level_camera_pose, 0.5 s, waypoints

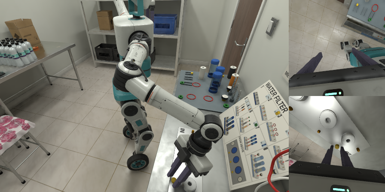R 90 580 266, -37 92 -14, 35 0 -94, 30. L 36 256 1311, 0 100 0, 21 0 -98, 128. Base. Camera 633, -2 59 80, 100 3 0
R522645316463592486535500406030 L509564578500600500521500402128 B500500500

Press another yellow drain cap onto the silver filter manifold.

R524638320464592486535500406036
